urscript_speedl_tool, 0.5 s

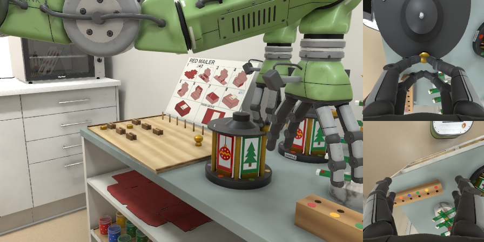R 200 177 466, 0 100 0, -34 0 94, 126, tips 18 -74 147, 18 74 147, -18 74 147, -18 -74 147. L 215 192 726, -1 100 1, 76 0 65, 9, tips 18 12 144, 18 -13 145, -18 -4 145, -18 6 145. Base. Camera 353, 0 25 97, 100 -1 0

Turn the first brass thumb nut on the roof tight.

speedl(in_tool([-0.001, 0.000, 0.000, 0.00, 0.00, 0.00]), a=5) # right
rq_move(0) # right
set_thumb([0.000, 0.000, 0.000]) # right
set_index([0.000, 0.000, 0.000]) # right
set_middle([0.000, 0.000, 0.000]) # right
set_ring([0.000, 0.000, 0.000]) # right
speedl(in_tool([0.003, -0.013, 0.000, 0.00, -0.01, 0.71]), a=5) # left
rq_move(255) # left
set_thumb([0.000, 0.000, 0.000]) # left
set_index([0.000, 0.000, 0.000]) # left
set_middle([0.000, 0.000, 0.000]) # left
set_ring([0.000, 0.000, 0.000]) # left
set_base([0.000, 0.000, 0.000])
